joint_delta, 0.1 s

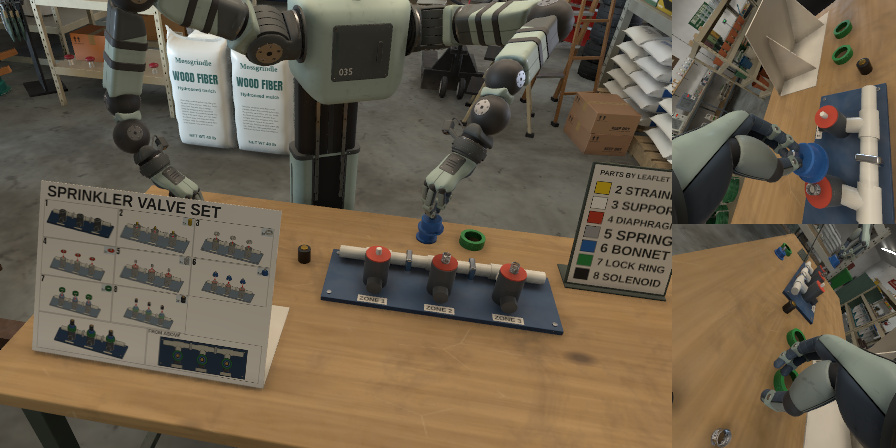R joints 150 54 -63 115 -40 -25 -116, 236 -437 84, 0 0 -100, 62 78 0, 29, tips 12 19 104, 20 60 105, 5 60 106, -8 33 55. L joints 108 27 65 96 33 -12 -82, 513 10 193, 0 -1 -100, -36 93 -1, 3, tips 13 -31 104, 20 -46 106, 5 -46 105, -8 -36 47. Torso joints 802. Base. Camera 1171 -449 707, -76 30 -58, 33 94 4

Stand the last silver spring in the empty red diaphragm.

R504537451432465452500499t500500500i500500500m500500500r500500499 L510499486433499438467497t502486495i498510496m500506497r500500500 B500500500
